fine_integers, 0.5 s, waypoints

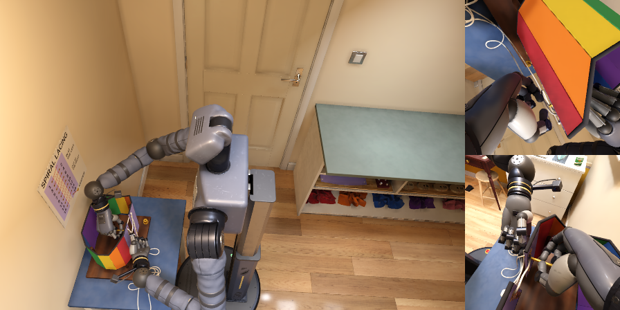R 433 39 239, -43 -10 -90, 0 99 -11, 0, tips 18 37 106, 19 52 108, 6 44 66, -10 41 59, -22 41 53. L 389 43 245, 34 -90 28, -7 28 96, 5, tips 17 -32 106, 18 -62 108, 6 -43 74, -10 -40 66, -21 -39 59. Base. Camera 46 649 1600, -4 -61 -79, -100 -3 7
43297,3917,23949,-354,-26962,1514,0,1770,3733,10609,1906,5210,10775,634,4391,6565,-997,4131,5866,-2153,4064,5326,38920,4259,24546,12615,2567,2838,538,1728,-3215,10645,1794,-6183,10770,639,-4322,7431,-1011,-3994,6588,-2133,-3931,5942,0,0,0

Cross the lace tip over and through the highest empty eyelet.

45983,3608,28065,-245,-27204,1472,44,1782,4041,10496,2000,5013,10578,628,4391,6553,-955,3997,5970,-2085,4027,5366,37003,5665,31234,11710,2394,3117,521,1735,-3190,10705,1801,-6133,10795,630,-4271,7355,-1016,-3983,6585,-2090,-3941,5970,21,-3,0
